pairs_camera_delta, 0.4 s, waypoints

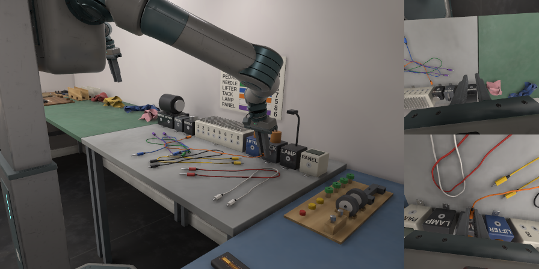R 258 77 1217, 23 85 47, -66 -21 72, 13. L -452 -295 1581, 15 89 43, -73 -19 66, 22. Base. Camera 460, 0 -96 -28

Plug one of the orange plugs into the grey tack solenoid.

R: position x=+9 y=-3 z=+7 rotation rx=-0.1 ry=+0.0 rz=+0.1 grip=-12 | L: position x=+0 y=+0 z=+0
